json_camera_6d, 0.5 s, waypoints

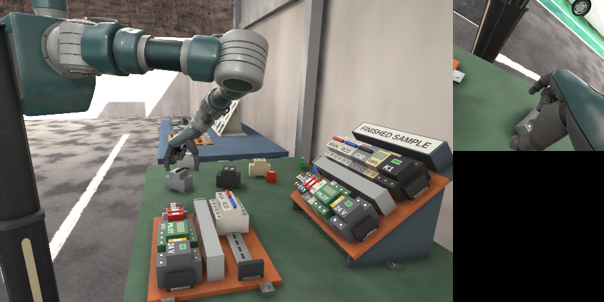R -143 52 885, 0 96 26, -100 1 -3, 52, tips 15 1 124, 15 92 125, 6 44 74, -10 40 66, -21 39 60. Base. Camera 390, 0 -96 -27
{"arm": {"position": [-0.143, 0.052, 0.885], "rotation": [0.032, 0.264, -0.964, -0.999, 0.006, -0.031], "gripper": 0.052, "thumb": [0.015, 0.001, 0.124], "index": [0.015, 0.092, 0.125], "middle": [0.006, 0.044, 0.074], "ring": [-0.010, 0.040, 0.066], "little": [-0.021, 0.039, 0.060]}, "base": [0.000, 0.000, 0.000]}

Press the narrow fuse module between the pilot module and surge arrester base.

{"arm": {"position": [-0.164, 0.002, 1.089], "rotation": [-0.130, 0.269, -0.955, -0.992, -0.037, 0.124], "gripper": 0.052, "thumb": [0.015, 0.002, 0.124], "index": [0.015, 0.093, 0.125], "middle": [0.006, 0.044, 0.074], "ring": [-0.010, 0.040, 0.065], "little": [-0.021, 0.039, 0.060]}, "base": [0.000, 0.000, 0.000]}
